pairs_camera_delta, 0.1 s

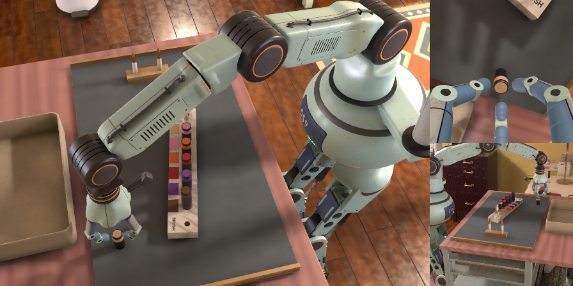R -210 185 1106, -1 61 79, 12 78 -61, 35, tips 0 -25 147, 22 13 146, -22 13 147. Base. Camera 1073, 2 -61 -79

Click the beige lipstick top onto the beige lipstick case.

position x=-1 y=+10 z=+13 grip=+1 thumb thumb_x=+0 thumb_y=+0 thumb_z=+0 index index_x=+0 index_y=+0 index_z=+0 middle middle_x=+0 middle_y=+0 middle_z=+0
